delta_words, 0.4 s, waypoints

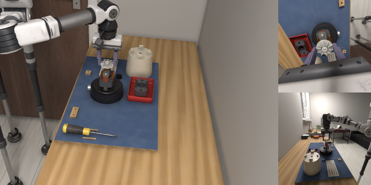R -81 653 1027, 0 100 -1, -100 0 6, 52. Base. Camera 827, 5 61 79, 100 -8 0

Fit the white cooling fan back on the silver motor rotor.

R left 1 down 12 near 1 tipaway 0 close 10 B500500500
